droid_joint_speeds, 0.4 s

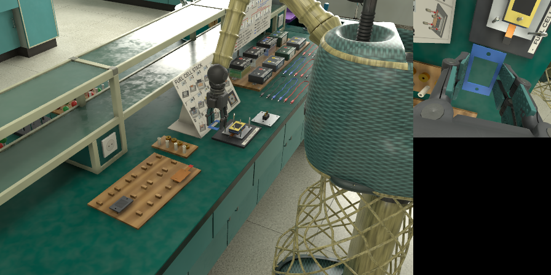R joints 133 26 14 127 102 28 -6, 568 -242 951, 1 1 -100, -95 30 0, 50. Torso joints 761. Base. Camera 233 1411 1934, 19 -82 -53, -97 -22 0

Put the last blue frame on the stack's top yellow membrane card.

[0.22, 0.25, -0.44, 0.23, -0.33, -0.10, -0.07, 0.60, -0.001, 0.000, 0.000, 0.000]
